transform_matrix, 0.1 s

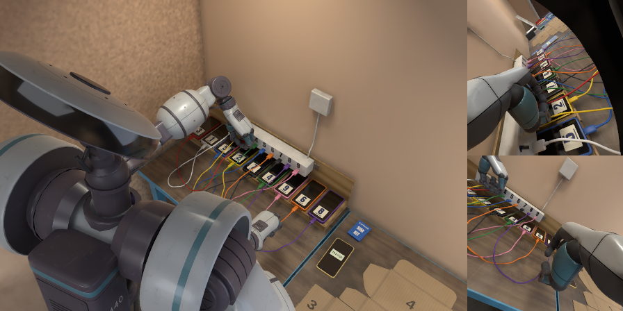R 393 -193 106, 32 -12 -94, 89 -30 34, 5, tips 24 40 134, 26 76 136, 8 54 92. L 738 52 96, 5 -3 -100, 25 97 -2, 0, tips 25 -48 132, 28 -67 135, 9 -54 87. Base. Camera -256 -379 1177, 62 29 -72, 41 -91 -1
right matrix: 0.325 0.890 0.319 0.393 0.946 -0.303 -0.116 -0.193 -0.007 0.339 -0.941 0.106; gripper: 0.005; thumb: 0.024 0.040 0.134; index: 0.026 0.076 0.136; middle: 0.008 0.054 0.092
left matrix: -0.966 0.255 0.051 0.738 0.253 0.967 -0.031 0.052 -0.057 -0.017 -0.998 0.096; gripper: 0.000; thumb: 0.025 -0.048 0.132; index: 0.028 -0.067 0.135; middle: 0.009 -0.054 0.087
base: 0.000 0.000 0.000

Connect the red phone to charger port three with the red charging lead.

right matrix: 0.325 0.891 0.318 0.394 0.946 -0.304 -0.116 -0.193 -0.007 0.338 -0.941 0.106; thumb: 0.024 0.040 0.133; middle: 0.009 0.055 0.092
left matrix: -0.966 0.255 0.050 0.741 0.253 0.967 -0.031 0.051 -0.056 -0.017 -0.998 0.095; thumb: 0.025 -0.051 0.131; index: 0.028 -0.064 0.133
